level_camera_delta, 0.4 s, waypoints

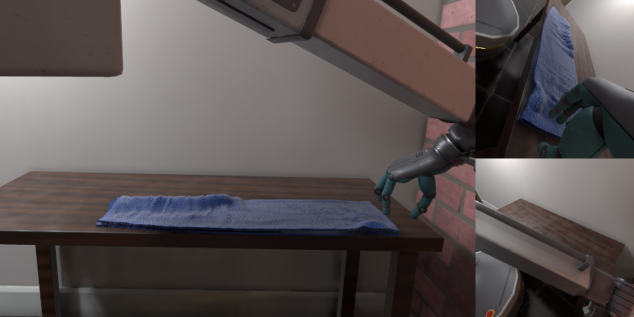R 331 267 733, 1 97 23, -95 -6 31, 36, tips 15 22 122, 21 73 123, 4 73 123, -13 74 120, -27 75 108. Camera 310, 1 23 97, 100 -3 0

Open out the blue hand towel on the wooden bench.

R495522504500488500499t500500500i500500500m500500500r500500500l500500500
